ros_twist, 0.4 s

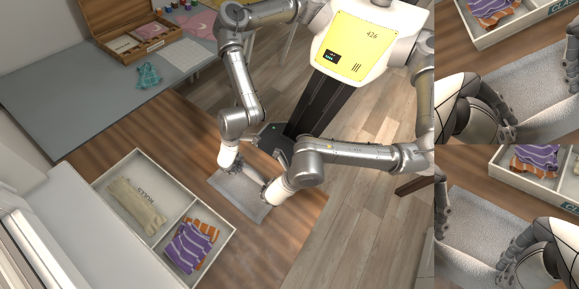R 697 -73 57, -51 23 -83, 85 0 -52, 2, tips 17 44 134, 25 61 136, 6 62 136, -11 56 131. L 696 56 56, -51 -22 -83, -85 0 52, 0, tips 18 -46 133, 25 -61 135, 6 -61 134, -11 -57 132. Base. Camera 1078 76 774, -46 -32 -83, -64 77 6

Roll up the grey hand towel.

right_twist: {linear: {x: 0.019, y: 0.000, z: -0.020}, angular: {x: 0.01, y: 0.17, z: 0.00}}
right_gripper: {position: 0.000}
right_thumb: {thumb_x: 0.000, thumb_y: 0.000, thumb_z: 0.000}
right_index: {index_x: 0.000, index_y: 0.000, index_z: 0.000}
right_middle: {middle_x: 0.000, middle_y: -0.003, middle_z: -0.001}
right_ring: {ring_x: 0.000, ring_y: 0.000, ring_z: 0.000}
left_twist: {linear: {x: 0.019, y: 0.000, z: -0.020}, angular: {x: 0.01, y: 0.18, z: 0.00}}
left_gripper: {position: 0.000}
left_thumb: {thumb_x: 0.000, thumb_y: 0.000, thumb_z: 0.000}
left_index: {index_x: 0.000, index_y: 0.000, index_z: 0.000}
left_middle: {middle_x: 0.000, middle_y: 0.004, middle_z: -0.002}
left_ring: {ring_x: 0.000, ring_y: 0.000, ring_z: 0.000}
cmd_vel: {linear: {x: 0.000, y: 0.000}, angular: {z: 0.000}}
